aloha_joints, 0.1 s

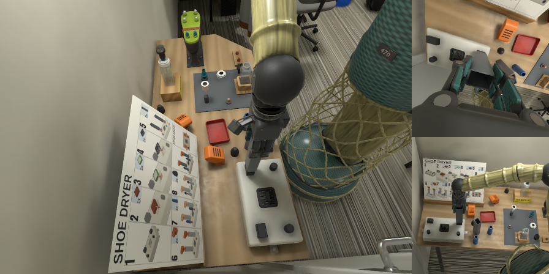R joints 125 10 55 100 -56 -61 87, 687 108 255, 0 0 -100, -29 -96 -1, 43. Torso joints 671. Base. Camera 878 317 754, -13 -49 -86, -93 36 -7
[2.184, 0.179, 0.952, 1.741, -0.979, -1.064, 1.511, 0.39, 0.671, 0.000, 0.000, 0.000]

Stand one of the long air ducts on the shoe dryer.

[2.178, 0.184, 0.944, 1.755, -0.991, -1.037, 1.509, 0.29, 0.671, 0.000, 0.000, 0.000]
